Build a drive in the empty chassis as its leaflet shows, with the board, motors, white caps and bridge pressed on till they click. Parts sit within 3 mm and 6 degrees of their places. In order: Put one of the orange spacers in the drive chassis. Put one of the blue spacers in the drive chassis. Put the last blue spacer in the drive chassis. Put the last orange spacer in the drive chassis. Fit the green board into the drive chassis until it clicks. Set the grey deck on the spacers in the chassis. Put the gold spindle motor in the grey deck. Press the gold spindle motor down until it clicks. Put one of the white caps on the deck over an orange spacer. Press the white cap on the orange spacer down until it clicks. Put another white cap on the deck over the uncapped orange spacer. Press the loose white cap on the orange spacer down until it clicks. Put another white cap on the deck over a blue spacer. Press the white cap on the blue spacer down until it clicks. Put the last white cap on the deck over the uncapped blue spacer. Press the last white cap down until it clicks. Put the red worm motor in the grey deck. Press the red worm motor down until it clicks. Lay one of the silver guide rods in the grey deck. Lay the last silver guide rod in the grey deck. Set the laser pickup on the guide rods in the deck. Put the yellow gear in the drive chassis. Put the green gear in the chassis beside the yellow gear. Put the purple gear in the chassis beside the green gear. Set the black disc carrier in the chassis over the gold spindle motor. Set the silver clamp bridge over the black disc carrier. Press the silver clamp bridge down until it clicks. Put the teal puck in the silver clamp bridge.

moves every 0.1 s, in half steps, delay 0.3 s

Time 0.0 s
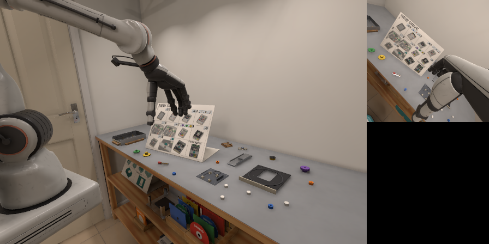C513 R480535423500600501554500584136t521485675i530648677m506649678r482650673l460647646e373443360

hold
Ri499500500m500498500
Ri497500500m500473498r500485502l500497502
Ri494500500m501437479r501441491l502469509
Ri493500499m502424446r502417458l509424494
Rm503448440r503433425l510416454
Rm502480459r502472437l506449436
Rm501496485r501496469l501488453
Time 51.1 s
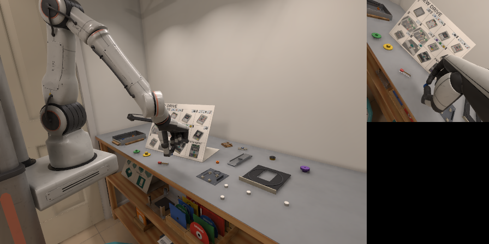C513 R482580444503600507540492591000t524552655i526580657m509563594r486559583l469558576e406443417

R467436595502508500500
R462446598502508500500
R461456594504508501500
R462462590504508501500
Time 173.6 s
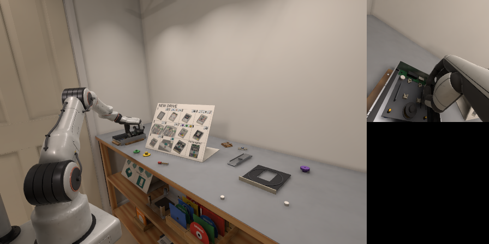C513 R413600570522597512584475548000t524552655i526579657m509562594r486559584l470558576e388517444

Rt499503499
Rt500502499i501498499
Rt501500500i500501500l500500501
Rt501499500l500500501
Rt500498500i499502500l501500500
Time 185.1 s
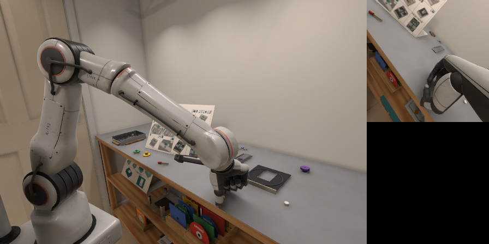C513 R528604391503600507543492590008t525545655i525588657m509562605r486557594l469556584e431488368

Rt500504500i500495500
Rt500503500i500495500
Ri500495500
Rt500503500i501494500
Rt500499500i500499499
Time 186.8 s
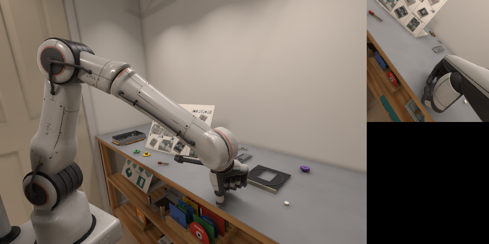C513 R528604391503600507543492590000t524551655i526579657m509563595r486558585l469557576e431488368

R454462557
R438464578
R430470588
R429476592
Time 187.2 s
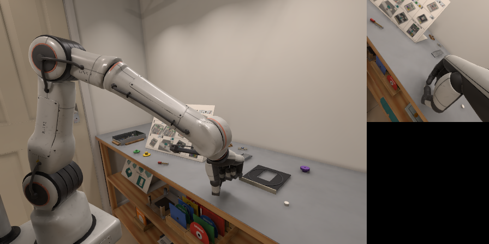C513 R525598394503600507543492590000t524551655i526579657m509563594r486560584l469557576e425486370

R426480594
R427482592
R426484594
R428488594
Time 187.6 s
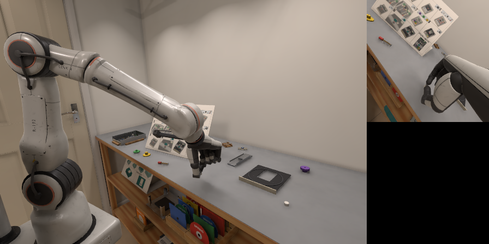C513 R509591415503600507543493590000t524551655i526579657m509563594r486560584l469557576e408482374

R428490594502500500500
R426490594
R426490594
R426492594
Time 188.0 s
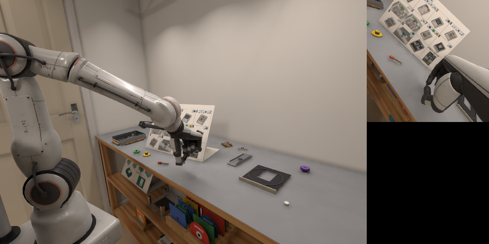C513 R493589435503600506543493590000t524551655i526579657m509563594r486560584l469557576e394482373

R428494594
R431494591
R435494585
R438494580
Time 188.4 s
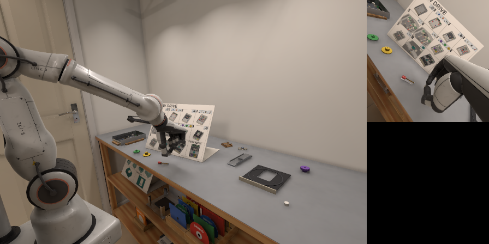C513 R477587455503600506544494590000t524551655i526579657m509563594r486560584l469557576e388483367

R441496576
R446496573
R447498570
R447498570
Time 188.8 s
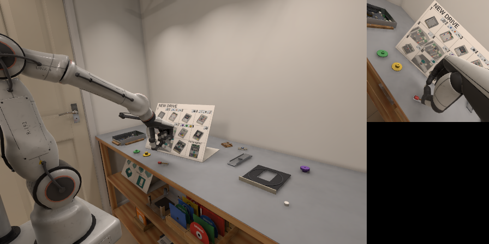C513 R463586472503600505544494590000t524551655i526579657m509563594r486560584l469557576e390483364

R446498572
R444500573
R441500576
R435500583
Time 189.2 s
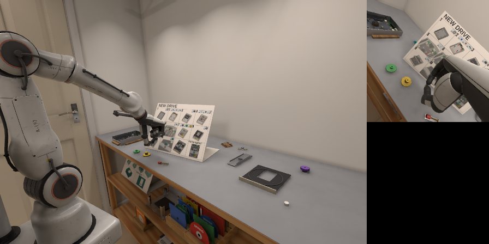C513 R451586487503600505544494590000t524551655i526579657m509563594r486560584l469557576e395482367

R432502587
R429502592
R428502594
R428502594
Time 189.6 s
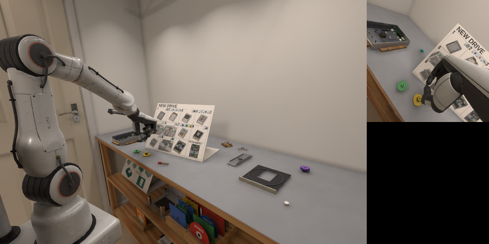C513 R438586504503600505544494590000t524551655i526579657m509563594r486560584l469557576e400482377

R429504592
R429504590
R429506592
R431508593
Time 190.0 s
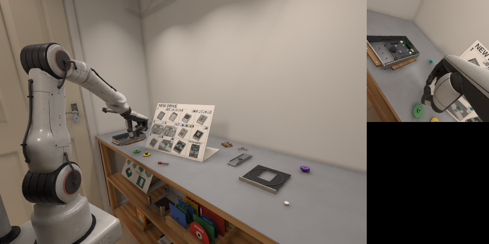C513 R422587524503600505544494590000t524551655i526579657m509563594r486560584l469557576e401484393

R429508592
R429510592
R431512591
R431518591502502500500
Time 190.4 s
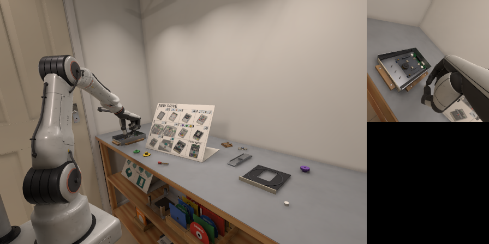C513 R406589545503600505544495590000t524551655i526579657m509563594r486560584l469557576e398490410

R437520582
R447524568
R467522546
R484520525
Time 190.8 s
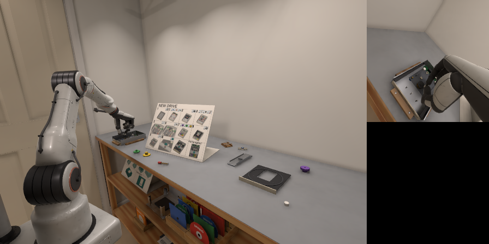C513 R390592564503600504545495589000t524551655i526579657m509563594r486560584l469557576e393501428

R496512509
hold
R502498499
hold
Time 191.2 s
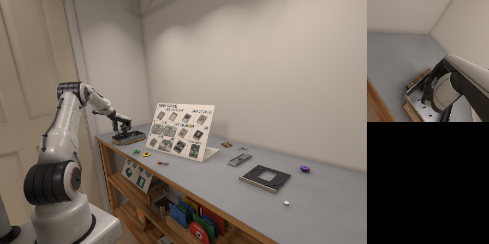C513 R383598573503600504545495589000t524551655i526579657m509563594r486560584l469557576e388511439

hold
hold
hold
R503494495
hold
